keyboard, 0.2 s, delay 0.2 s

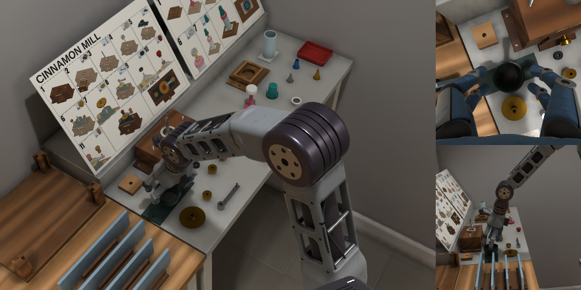R -122 1130 851, -21 94 26, 78 0 62, 73, tips 19 -44 146, 18 44 146, -18 44 147, -18 -44 147. Camera 1194, 0 75 66, 100 -1 0

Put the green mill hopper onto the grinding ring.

> f7 s1
